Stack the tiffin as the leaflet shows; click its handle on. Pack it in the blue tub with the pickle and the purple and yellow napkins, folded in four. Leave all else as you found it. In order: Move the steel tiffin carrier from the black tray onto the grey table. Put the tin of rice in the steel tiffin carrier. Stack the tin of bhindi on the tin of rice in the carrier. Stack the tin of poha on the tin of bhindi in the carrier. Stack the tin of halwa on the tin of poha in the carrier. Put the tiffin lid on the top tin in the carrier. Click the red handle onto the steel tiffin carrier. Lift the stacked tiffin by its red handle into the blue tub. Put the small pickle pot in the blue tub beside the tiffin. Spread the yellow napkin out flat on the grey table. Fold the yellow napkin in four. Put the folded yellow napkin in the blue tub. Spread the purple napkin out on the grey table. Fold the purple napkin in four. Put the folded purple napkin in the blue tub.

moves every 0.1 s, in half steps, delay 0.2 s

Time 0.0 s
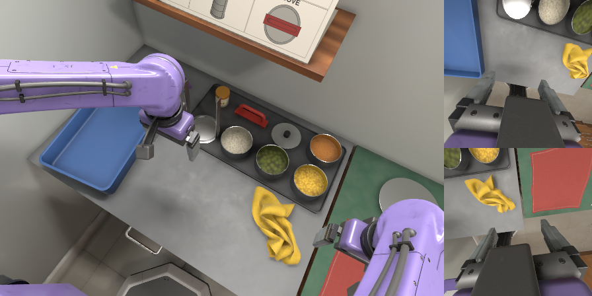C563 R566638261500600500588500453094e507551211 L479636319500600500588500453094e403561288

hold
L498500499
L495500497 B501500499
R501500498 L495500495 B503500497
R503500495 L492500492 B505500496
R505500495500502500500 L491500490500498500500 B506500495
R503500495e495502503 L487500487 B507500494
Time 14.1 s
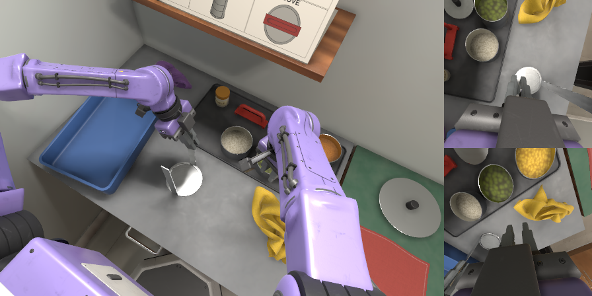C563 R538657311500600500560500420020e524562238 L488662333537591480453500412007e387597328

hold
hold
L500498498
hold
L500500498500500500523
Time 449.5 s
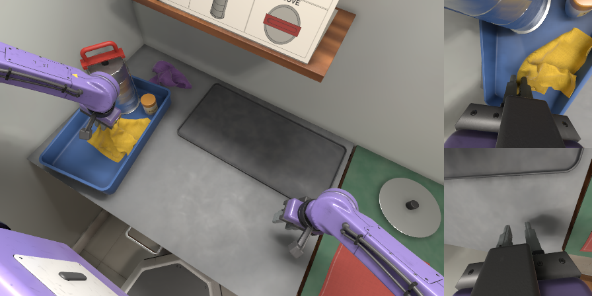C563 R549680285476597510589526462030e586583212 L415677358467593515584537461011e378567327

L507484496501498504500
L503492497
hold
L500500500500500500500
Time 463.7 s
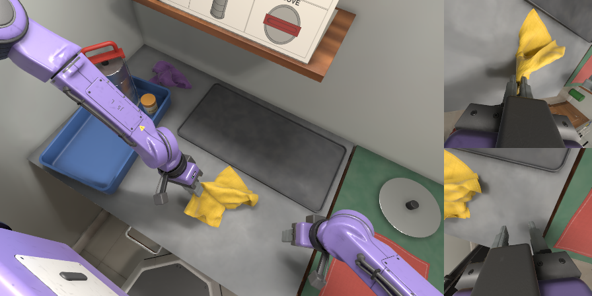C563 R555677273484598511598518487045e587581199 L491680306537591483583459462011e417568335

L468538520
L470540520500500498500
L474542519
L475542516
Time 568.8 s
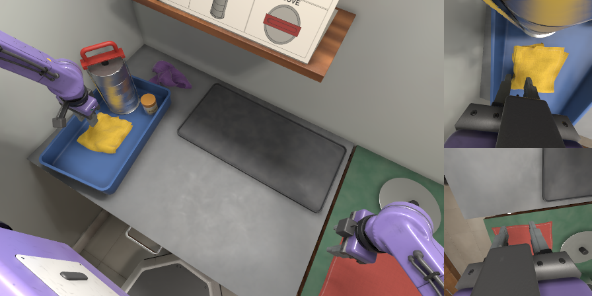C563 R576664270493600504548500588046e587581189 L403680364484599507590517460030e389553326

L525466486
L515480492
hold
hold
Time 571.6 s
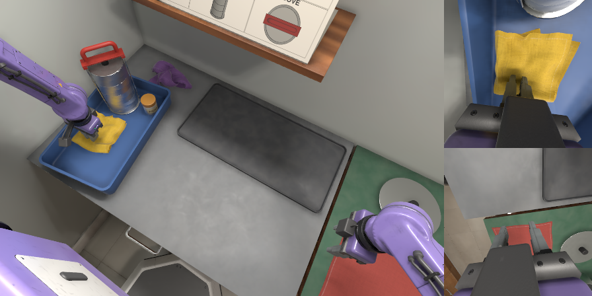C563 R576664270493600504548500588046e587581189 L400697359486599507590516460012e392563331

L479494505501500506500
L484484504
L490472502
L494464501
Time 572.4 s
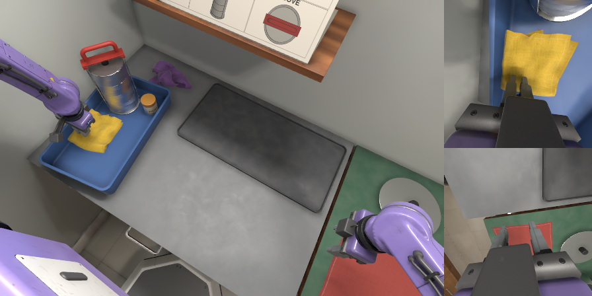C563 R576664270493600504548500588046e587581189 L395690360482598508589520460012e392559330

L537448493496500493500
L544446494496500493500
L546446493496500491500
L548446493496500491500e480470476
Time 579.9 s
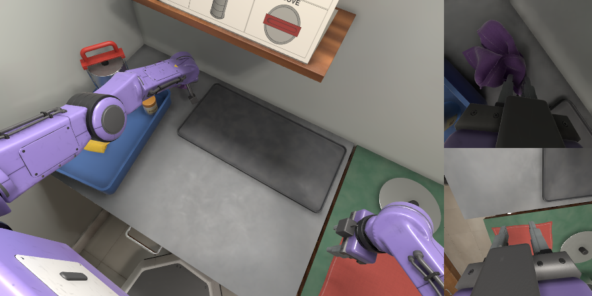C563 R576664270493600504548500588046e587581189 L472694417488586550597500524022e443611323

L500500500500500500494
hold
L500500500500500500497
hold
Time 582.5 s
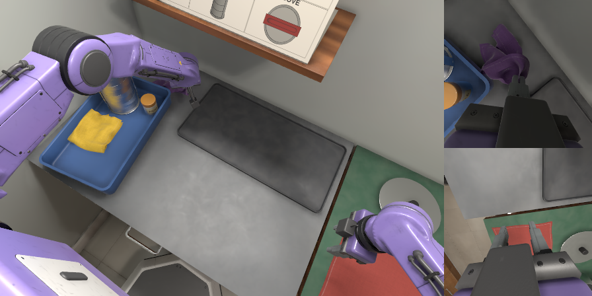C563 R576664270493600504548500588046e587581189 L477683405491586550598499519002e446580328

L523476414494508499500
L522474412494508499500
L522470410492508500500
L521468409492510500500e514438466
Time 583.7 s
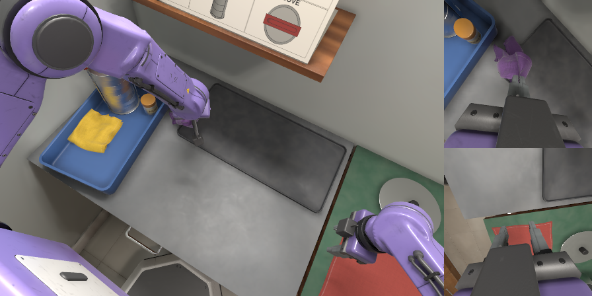C563 R577664270493600504548500588046e587581189 L488668360499592540600500503002e457547309

L526444418490514500500
L526438420490516500500
L527436422490514500500
L525436424490516500500
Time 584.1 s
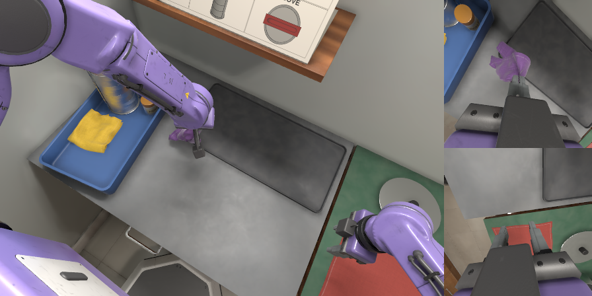C563 R576664270493600504548500588046e587581189 L491659347501594535600500495002e453538305

L525436424490514502500
L525436424490514502500
L527436424490514502500e457470494
L527436424490516500500
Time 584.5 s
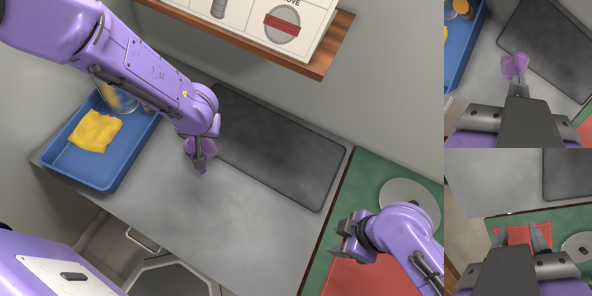C563 R576664270493600504548500588046e587581189 L494650336504595531599500488002e446530301

L528436428490516500500
L529436431492516500500
L530436437494514501500
L529436442494514501500
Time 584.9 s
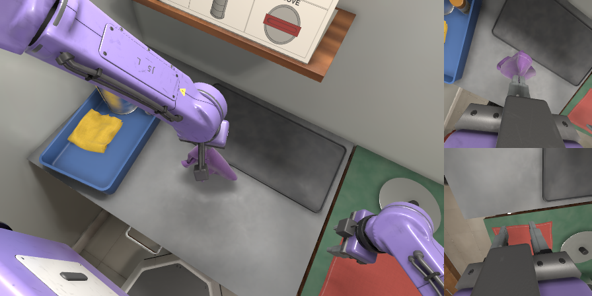C563 R576664270493600504548500588046e587581189 L499638322505597525598500479002e439525299

L530438446496514501500
L529440448496514501500e480490494
L529440450496514501500
L528440452496514501500
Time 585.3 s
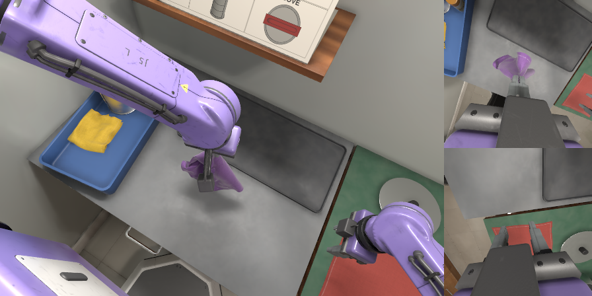C563 R577664270493600504548500588046e587581189 L503629313507597523596500472002e435521297

L526444455496512501500
L523450459498512500500
L519462469498508500500
L511474479498506500500
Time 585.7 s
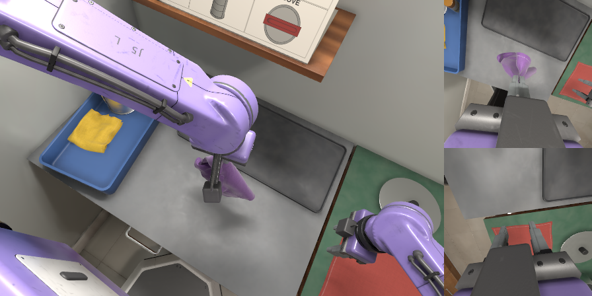C563 R576664270493600504548500588046e587581189 L507619306508598520594500465002e433520295

L505486488
hold
hold
L500500500
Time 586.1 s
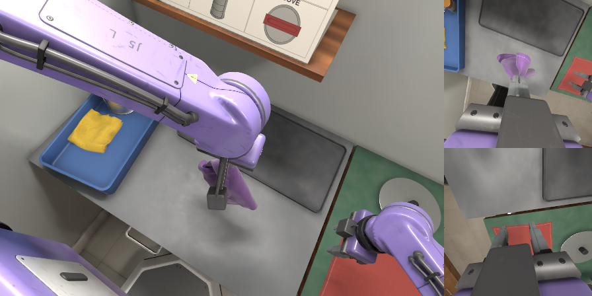C563 R577664270493600504548500588046e587581189 L510614301508598519592500461002e432519294

hold
hold
hold
hold
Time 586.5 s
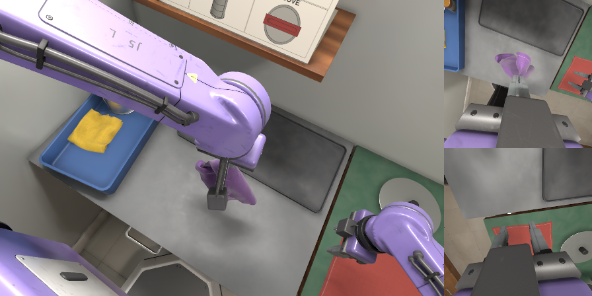C563 R576664270493600504548500588046e587581189 L510614301508598519592500461002e432519294

hold
hold
hold
hold
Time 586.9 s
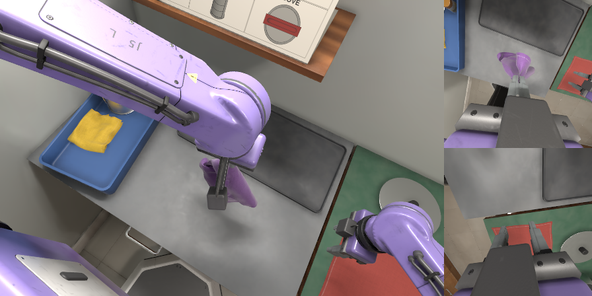C563 R576664270493600504548500588046e587581189 L510614301508598519592500461002e432519294

hold
hold
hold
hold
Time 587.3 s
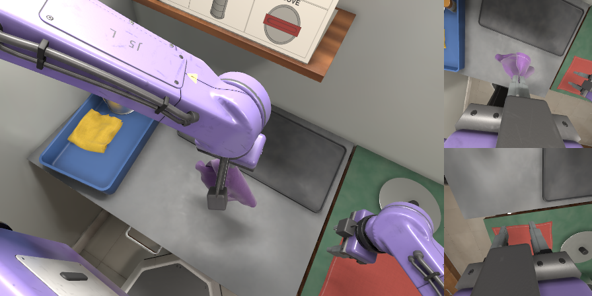C563 R576664270493600504548500588046e587581189 L510614301508598519592500461002e432519294

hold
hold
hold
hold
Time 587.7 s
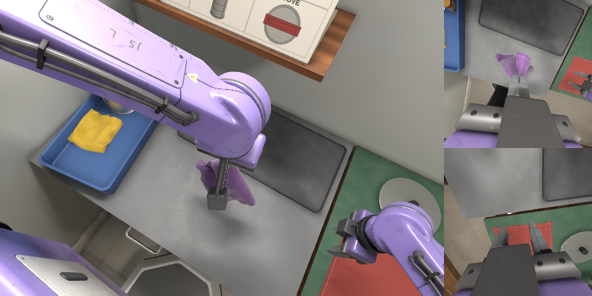C563 R576664270493600504548500588046e587581189 L510614301508598519592500461002e432519294

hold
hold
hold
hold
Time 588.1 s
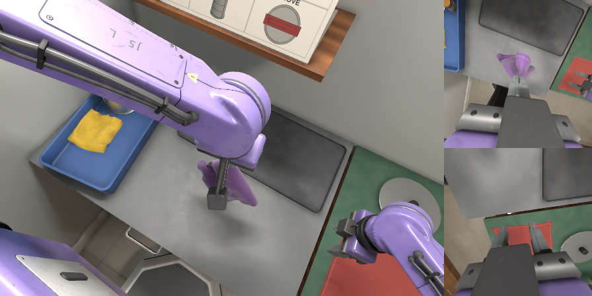C563 R576664270493600504548500588046e587581189 L510614301508598519592500461002e432519294

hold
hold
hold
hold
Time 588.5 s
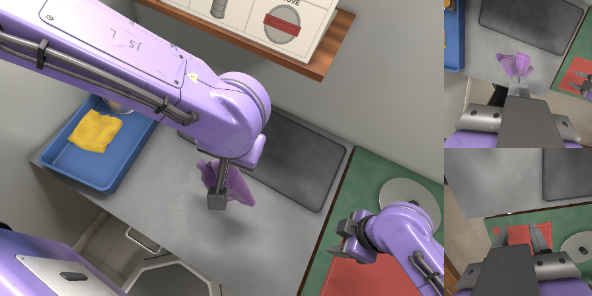C563 R576664270493600504548500588046e587581189 L510614301508598519592500461002e432519294

R495498503501500506524
R487496505505500511500
R474492510510500518500
R462488513514500525500
R454484515518500533500
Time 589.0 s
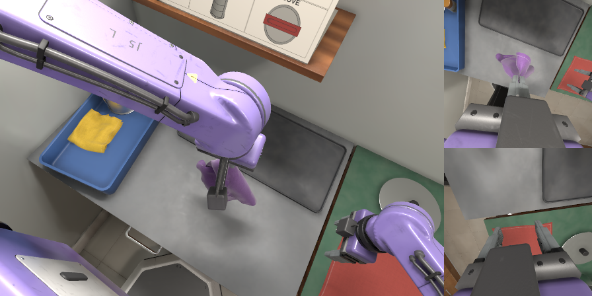C563 R576664270490599505547500588070e587581189 L510614301508598519592500461002e432519294

R451482518519500537500
R449482518519500539500
R449480518521500538500
R449480518521500538500
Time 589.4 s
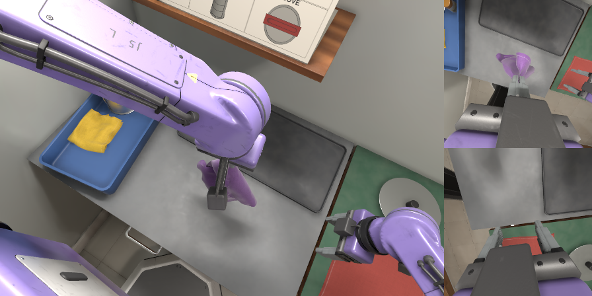C563 R569662273474596513547500588070e587582186 L510614301508598519592500461002e432519294

R449480518521500538500
R449480518521500538500
R449478518521500538500
R449478518521500538500
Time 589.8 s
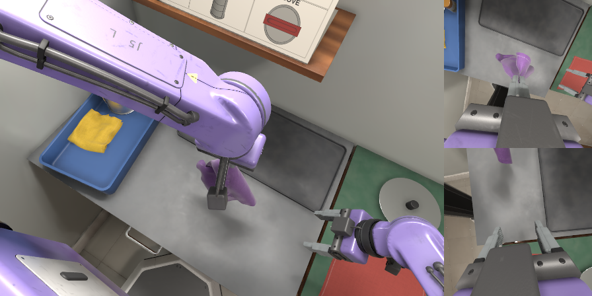C563 R560659276454586524547500588070e586583184 L510614301508598519592500461002e432519294

R451478518519500539500
R455478517519500539500
R457478517519500537500
R466482514517500529500
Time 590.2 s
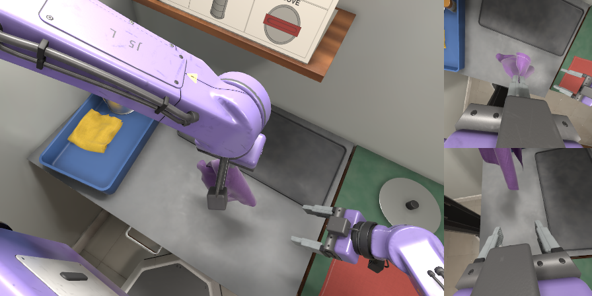C563 R552655279437571533547500588070e586586182 L510614301508598519592500461002e432519294

R474486510511500520500
R485492506507500511500
hold
hold
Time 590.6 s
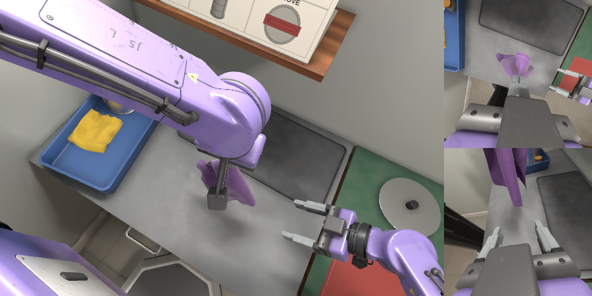C563 R546652281426555539547500588070e586588183 L510614301508598519592500461002e432519294

hold
R501500498500500500493 L501500498500506500500
R505502495500500498500 L503502495500512500500
R508504490497500495493 L508506492500524502500
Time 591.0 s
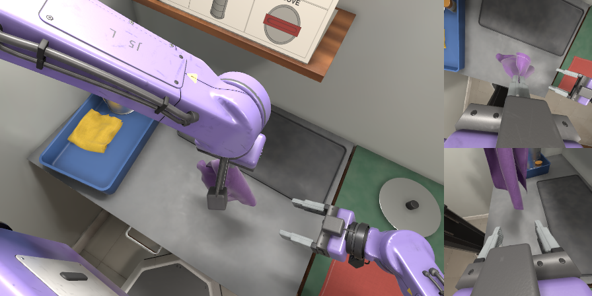C563 R545652282425553540547500588070e586588183 L510614301508598519592500461002e432519294

R511506485496500493500 L512508489500534502500e503516528
R514506482494500491493 L513510487499542502500
R518508479493500489500 L515510486498546500500
R518508481493500489497 L515512484498548500500
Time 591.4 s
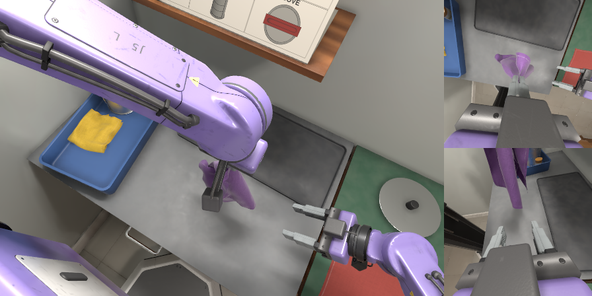C563 R546652280427556539547500588049e586588182 L512615300510598518586501449002e433520296

R518506479495500489500 L517510484498548500500
R518506479495500489500 L514510482498548500500
R517508477493500489500 L515510484499548502500
R518508479493500489500 L514512482499548502500e506528535
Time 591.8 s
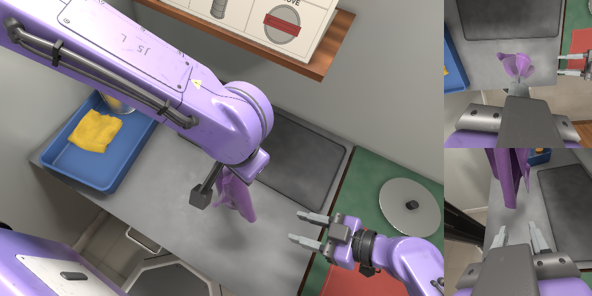C563 R549654277430561537547500588046e585587179 L514617297514598514569500428002e433524302

R518508479493500489500 L515512484499548502500e508530535
R518508481493500489500 L515512484498548500500e508530535
R518508481493500489500 L515512484500548500500e509530531
R517508484493500487500 L515514484500548500500
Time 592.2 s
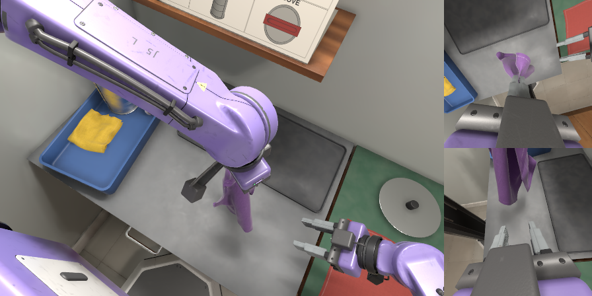C563 R552655273434566535547500588046e585586177 L516618294515598509549501413002e434528307

R517510486493500487500 L513516485500548498500
R518510488493500487500 L511518485500548498500
R518510490493500487500 L511520487500548498500
R518510490492500485500 L509522487500548498500
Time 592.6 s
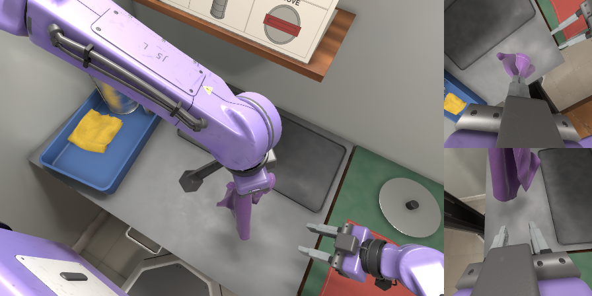C563 R555656270439572532547500588046e584585175 L519621292517598504520500402002e436533312

R518510490492500485500 L511522487500548498500e509540531
R518512490492500485500 L511522485499548496500e507542531
R517512492493500487500 L511522487499548496500e509544529
R517512492493500487500 L509524487499546496500e508540525
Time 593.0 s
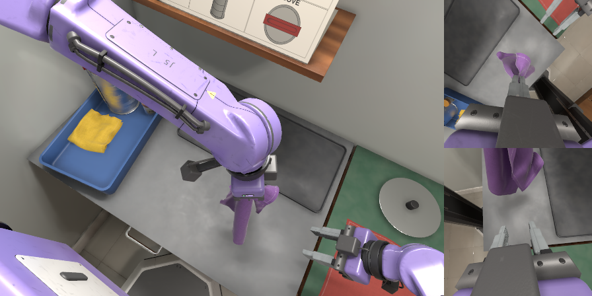C563 R559658268445578529547500588046e584585174 L521625290519598499493500400002e437538316

R517510492493500487500 L505524488500544498500e508540523
R515508492493500487500 L497528495499536496500e501534520
R511508493495500489500 L488532501499528496500e489532523
R505508495496500491500 L477536508499516494500
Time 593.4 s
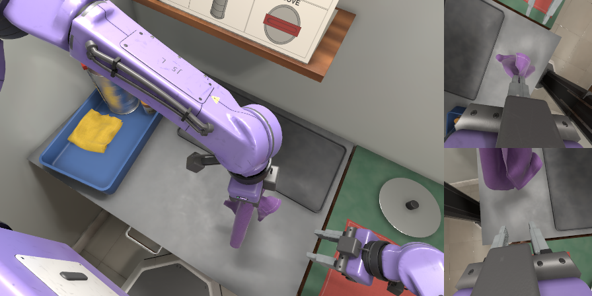C563 R561660267451583526548500588046e584584174 L522628287519598493467500406002e438545321

R501506498496500491500 L470540511496508493500
R500506500496500493500 L464542515496504493500
R500506500496500493500 L463542517496502493500
R498508500496500493500 L460542520496502493500
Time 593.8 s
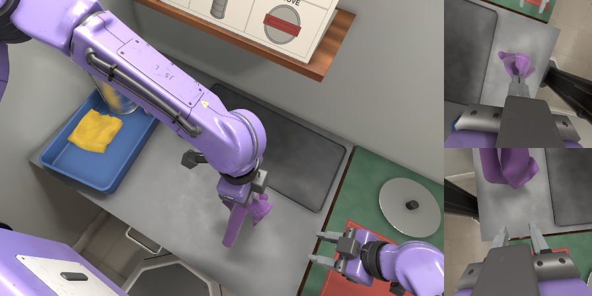C563 R563661266456586524548500588046e584584175 L519634289522597490458500409002e436550325

R498508500496500493500 L458542520496502493500
R497508503496500493500 L454542523e452526524
R495506503497500495500e502506508 L451542526497500495500e448530523
R493508504497500495500 L449542527497500495500e443530522
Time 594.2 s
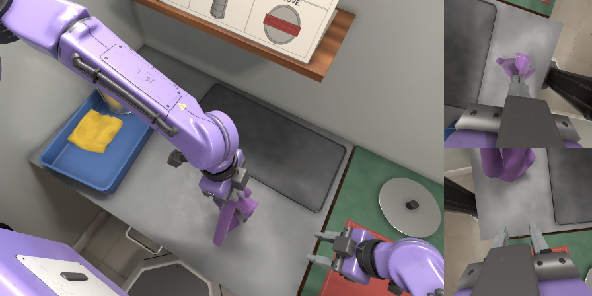C563 R562663266459589522548500588046e585584176 L512642292526596488457500410002e429553328

R492508502497500495500 L451542526497500495500e443530520
R493508504497500495500 L451542526497500495500
R495508503497500495500 L451542526
R493508504 L453544526499500496500
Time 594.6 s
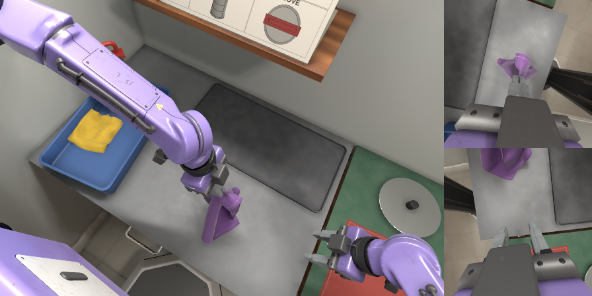C563 R561664267462590520548500588046e585585177 L504649296529595486457500410002e420558332

R493508504499500496500 L452546524499500496500
R491508504499500496500 L455548525
R491508504 L455548525e450536508
R491508504 L455550525500500498500e450538506
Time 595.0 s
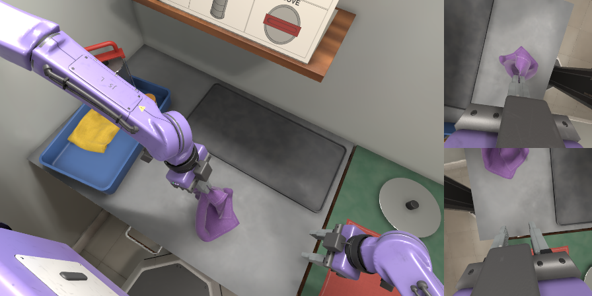C563 R560665268464591519548500588046e585585179 L496656301531594485457500410002e411563334

R491508504498500499500 L455550525500500498500
R491506504497500497500 L454550523499500496500
R491506504 L456548523
R493506504499500496500 L456548523
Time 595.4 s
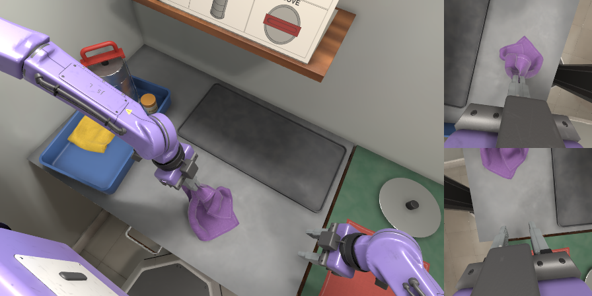C563 R559667268465592518548500588046e586585180 L489664305532593485457500410002e403569335

R493508504 L458548522
R495508503500500498500 L460550522500500500500
R495508503500500498500 L462550521
R495508503497500497500 L462550521
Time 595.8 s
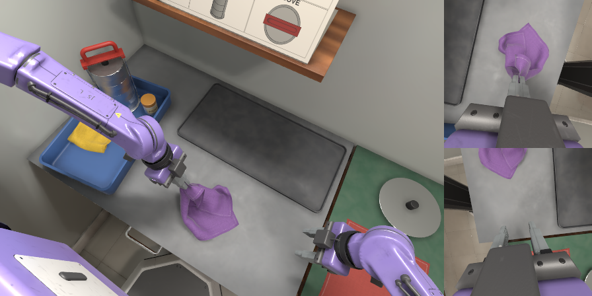C563 R557668269467593518548500588046e586585182 L482672308533593484457500410002e397573334

R493508504 L462548521e472526494
R493508504 L462548521e474528494
R495508503500500498500 L461548519
R495506503 L463546519500500502500
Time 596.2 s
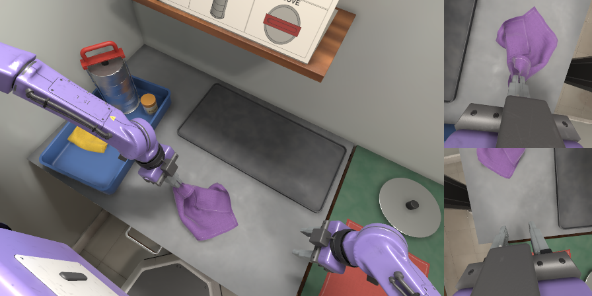C563 R556669270468593517547501588046e586585184 L475681312533593484457500410002e393577334

R494506501500500498500 L465544519
R492506502 L469542516503500503500
R495506503 L471538515503500503500
R495504503 L476530512503500503500
